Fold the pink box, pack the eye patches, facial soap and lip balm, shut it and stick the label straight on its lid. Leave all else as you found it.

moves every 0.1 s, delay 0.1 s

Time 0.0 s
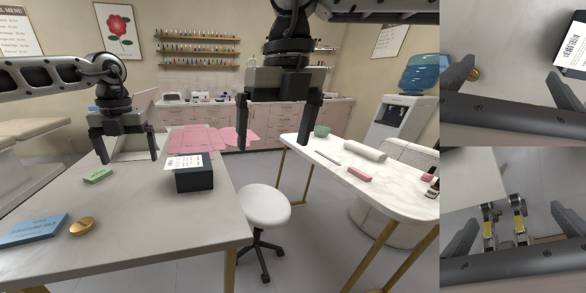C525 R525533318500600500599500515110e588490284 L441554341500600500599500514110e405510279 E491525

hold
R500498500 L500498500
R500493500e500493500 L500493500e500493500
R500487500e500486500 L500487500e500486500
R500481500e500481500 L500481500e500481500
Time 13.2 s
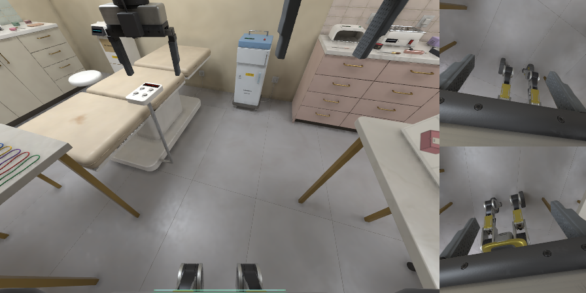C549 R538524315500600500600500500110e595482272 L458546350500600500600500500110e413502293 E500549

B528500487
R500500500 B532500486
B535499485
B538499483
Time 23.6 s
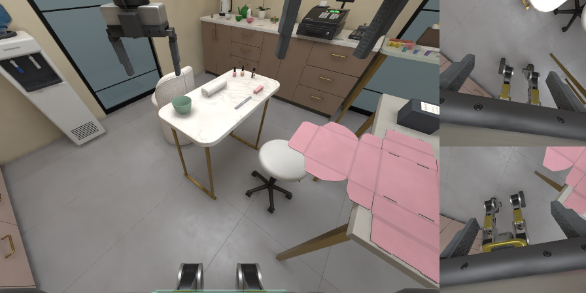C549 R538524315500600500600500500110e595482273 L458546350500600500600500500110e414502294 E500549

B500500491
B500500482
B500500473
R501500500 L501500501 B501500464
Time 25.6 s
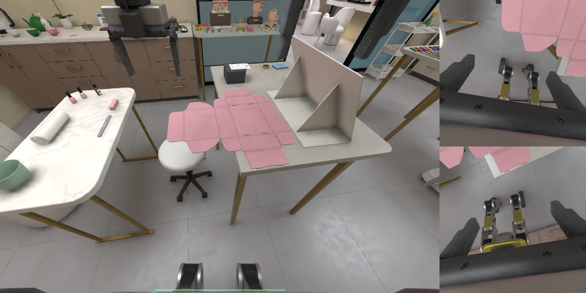C549 R538524315500600500600500500110e594483275 L459546351500600500600500500110e412502292 E500549

B501500447
B500500454
B500500462
B500500471
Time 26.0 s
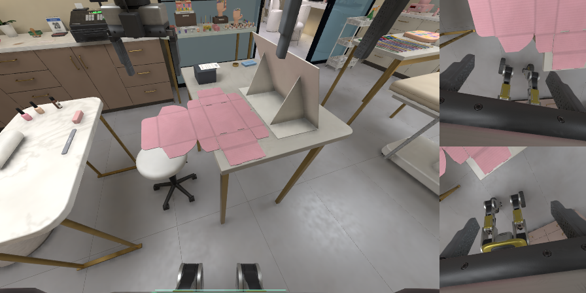C549 R538524315500600500600500500110e594482274 L458546351500600500600500500110e413502293 E500549

R499500500 L499500500 B501500480
L498500500 B500500489
hold
R499500500
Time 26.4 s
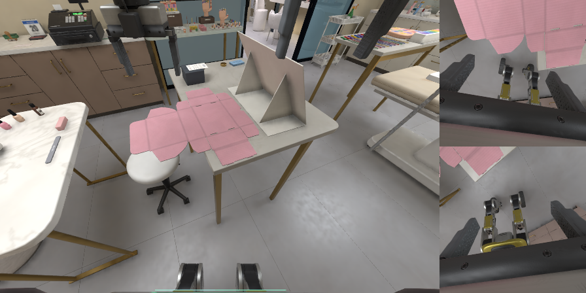C549 R538524315500600500600500500110e595482273 L458546350500600500600500500110e414502294 E500549

hold
hold
hold
hold
B503500500
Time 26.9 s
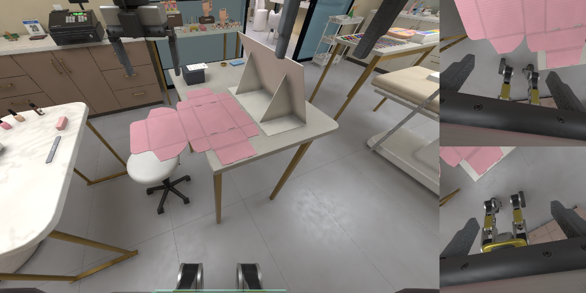C549 R538524315500600500600500500110e595482273 L458546350500600500600500500110e414502295 E500549

B514500500
B529500499
B541500499
B546500499
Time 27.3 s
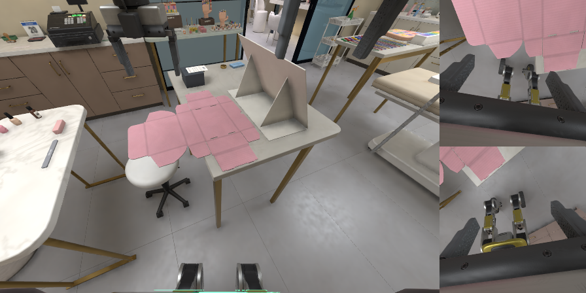C549 R538524315500600500600500500110e595482271 L458546351500600501600500500110e414502293 E500549

B543500499
B531500499
B513500500
hold
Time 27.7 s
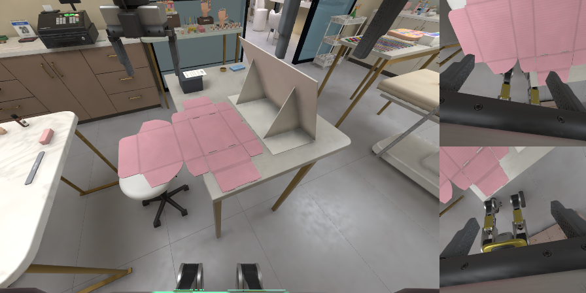C550 R538525315500600500600500500110e595482272 L458547350500600500600500500110e414502293 E500549

hold
hold
hold
hold
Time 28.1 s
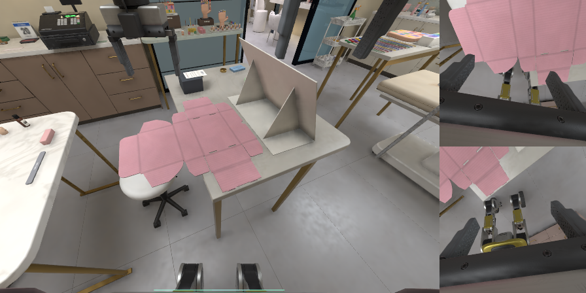C549 R538524315500600500600500500110e595482273 L458546350500600500600500500110e414502294 E500549

hold
hold
hold
R504511508504518504460
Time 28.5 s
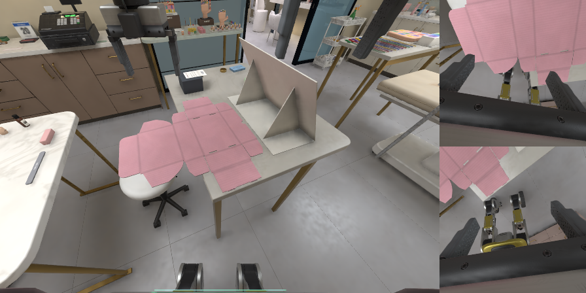C549 R538524315500600500600500500110e595482273 L458546350500600500600500500110e414502294 E500549

R507521515509536507460
R509524517510542509460e517505486
R509524517510542509486e515504487
R509522517510542509500e515510494
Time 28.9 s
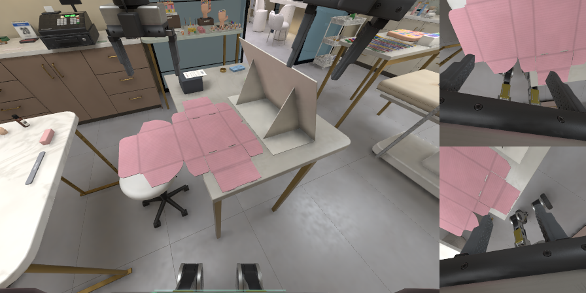C549 R541533322493599514587513452060e600484270 L458546350500600500600500500110e414502294 E500549

R509520518510542509500e512510497
R509518518510542509500e508509500
R508514517510542509500e503504501
R508510517510542509500e500503504
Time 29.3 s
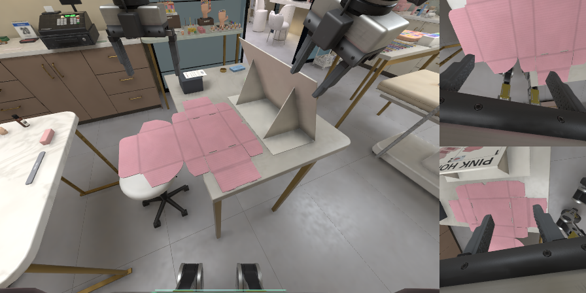C549 R545542329495594533539532414060e605488268 L458546350500600500600500500110e414502295 E500549

R509506517510542508500e496500506
R509503517510543509500
R508500517511543509500e487494509
R508496517511542509500e486496513
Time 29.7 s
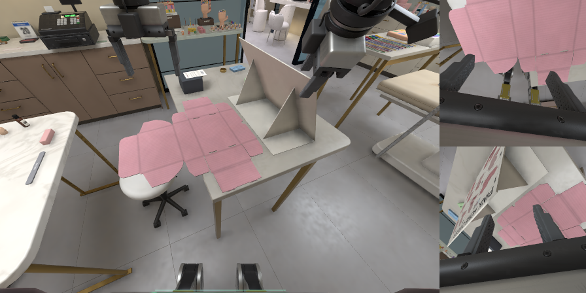C549 R549544337509588546476547415060e603488270 L458546350500600500600500500110e414502295 E500549

R509495517510542509500e482494513
R509495518510543509500e477491513
R508495516510540508500e477492512
R505497510506524505500e486495507
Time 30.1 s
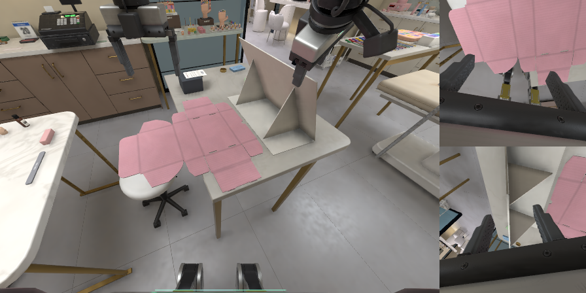C549 R552542345529583547426551455060e595485276 L458546350500600500600500500110e414502295 E500549

R502499503502508502500
hold
hold
R504512506
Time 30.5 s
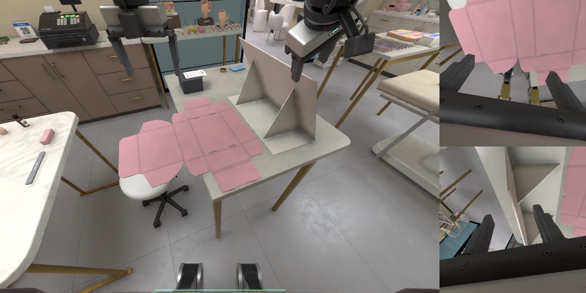C549 R553542346533583546419550468060e592484278 L458546350500600500600500500110e414502295 E500549

R508523513e506515511
R510528515e508522515
R509526514
R506516508
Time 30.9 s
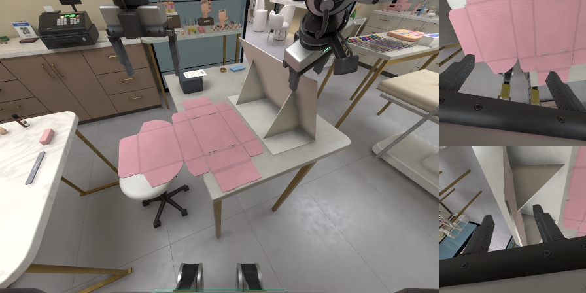C549 R557551351533583546419550468060e594489282 L458546350500600500600500500110e414502294 E500549

hold
hold
hold
R500500500500500500495
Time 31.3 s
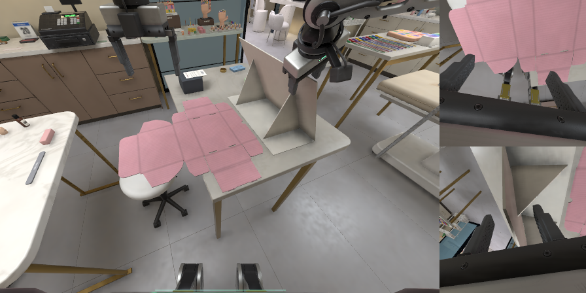C549 R558554353533583546419550468060e594492283 L458546350500600500600500500110e414502295 E500549

hold
R500500500500500500495
hold
R500500500500500500495
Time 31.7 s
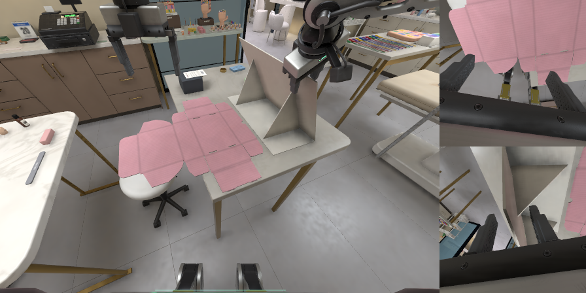C549 R558554353533582546419550468050e594492283 L458546350500600500600500500110e414502295 E500549

hold
R500500500500500500495
hold
R500500500500500500495
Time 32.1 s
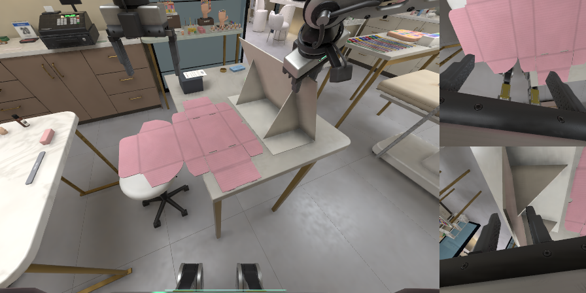C549 R558554353533582546419550468040e594492283 L458546350500600500600500500110e414502295 E500549

hold
R500500500500500500495
hold
R500500500500500500495
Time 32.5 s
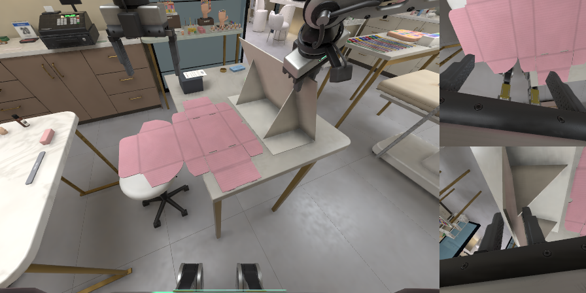C549 R558554353533583546419550468030e594492283 L458546350500600500600500500110e414502295 E500549

hold
R500500500500500500495
hold
R500500500500500500495
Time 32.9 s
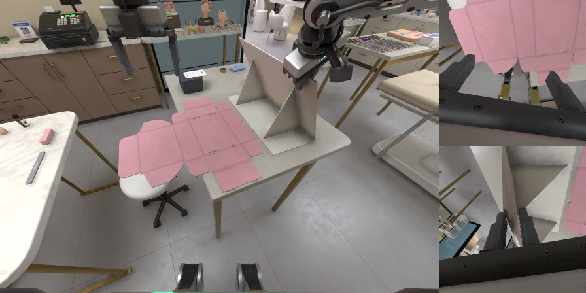C549 R558554353533583546419550468020e594492283 L458546350500600500600500500110e414502295 E500549

hold
R500500500500500500495
hold
R500500500500500500497
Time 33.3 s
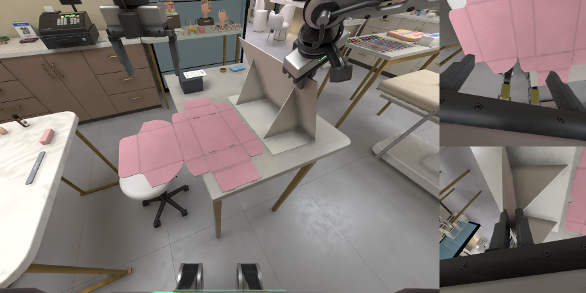C549 R558554353533583546419550468010e594492283 L458546350500600500600500500110e414502295 E500549

hold
R500500500500500500497
hold
hold
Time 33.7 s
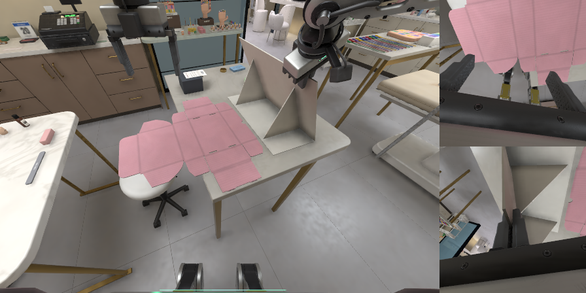C549 R558554353533582546419550468003e594492283 L458546350500600500600500500110e414502295 E500549

hold
hold
R500500500500500500504
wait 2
R502500501
R513499505500497500500
R526498509500494500500e525516492
R532498510500493500500e528519489
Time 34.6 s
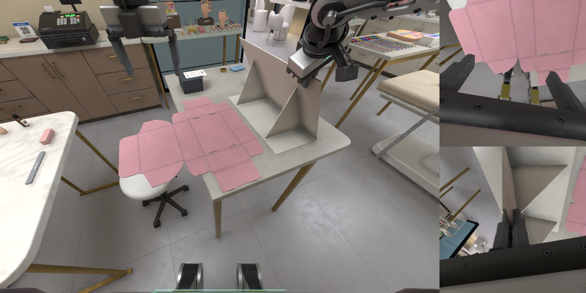C549 R561554354531583547421550465003e597493283 L458546350500600500600500500110e414502295 E500549

R533499510500494500500
R532499511500494500500
R532500512501494499500
R532500511501494499500e516516491
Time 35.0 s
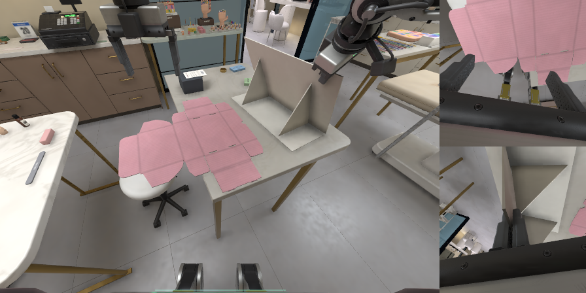C549 R576553359524583550425549456003e608500277 L458546350500600500600500500110e414502295 E500549

R531499511501495499500e515517492
R531499512501495499500
R531499513501495499500
R531498512501495500500
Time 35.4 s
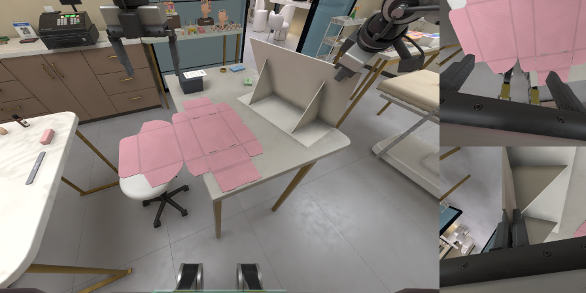C549 R589554364520583552430549448003e614507273 L458546350500600500600500500110e414502294 E500549

R531499512502495500500
R531500513502494499500
R528500512502494499500
R517500507
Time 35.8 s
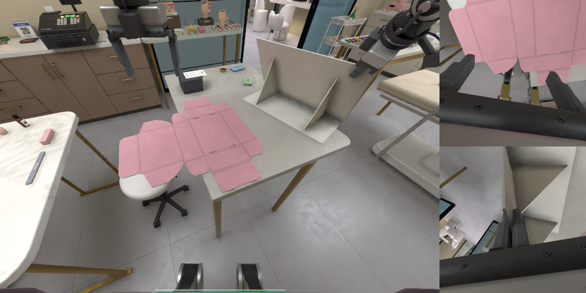C549 R603554370515583554436550442003e617511271 L458546350500600500600500500110e414502294 E500549

R506499502501500500500
R500499501
hold
R499500500500499501540 L500500500500500500460
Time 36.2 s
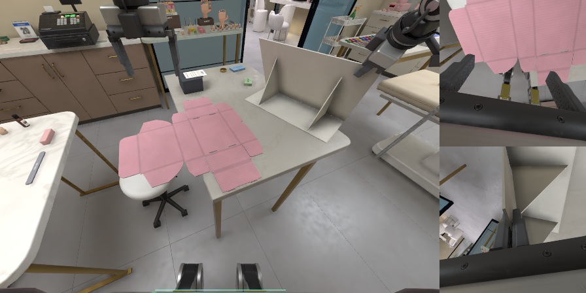C549 R606554371514583555437550441003e617512271 L458546350500600500600500500110e414502295 E500549

R499500500500499501540 L500500500500500500460
R499500500501500500540 L500500500500500500464
R500501500500500500527
hold
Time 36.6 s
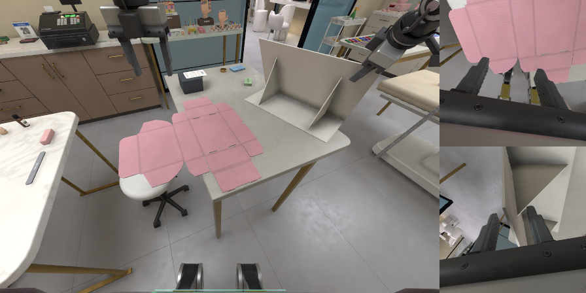C549 R606554371514582555437550441057e617512271 L458546351500600500600500500060e414502295 E500549

hold
R499497498 L500501501500498499500
R497484489 L503508509502491495500
R493470480 L505516518504482490500
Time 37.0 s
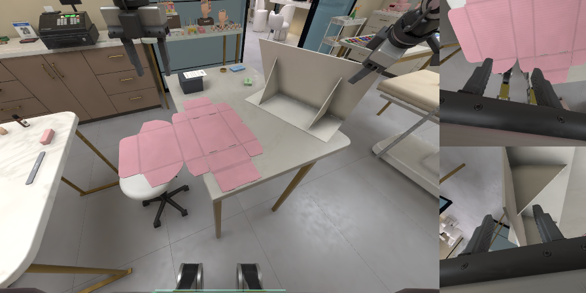C549 R605553370513583555437550440059e617512271 L458547351502600501600498503060e414503295 E500549

R480467477499495501500e503489486 L506520522505478487500
R466472478497490502500 L507520523506477487500
R453486481495485502500 L507520523506478487500
R445501484494482502500 L507520523505478487500
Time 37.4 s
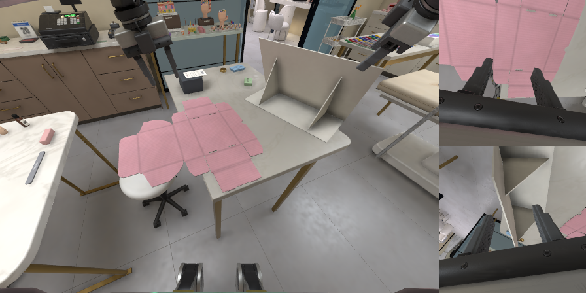C549 R594539360506584554442547433059e619508266 L461555361518598512591479534060e411508296 E500549

R447518487494483502500 L506520523505478487500
R451531488494484502500e496501509 L506520522505478488500
R453537488494484503500 L507520522505478488500
R454538488495485503500 L507520522506477487500
